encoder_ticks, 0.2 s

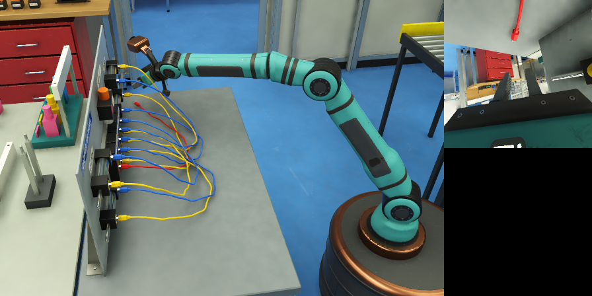R joints 10 33 64 -20 30 25, 1134 -237 951, 75 -32 -58, 39 92 0, 30. Camera 617 1256 1803, 9 -79 -61, -99 -11 0
2167,2429,2772,1816,2393,2337,30

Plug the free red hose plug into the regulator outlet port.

2161,2435,2781,1784,2377,2371,30
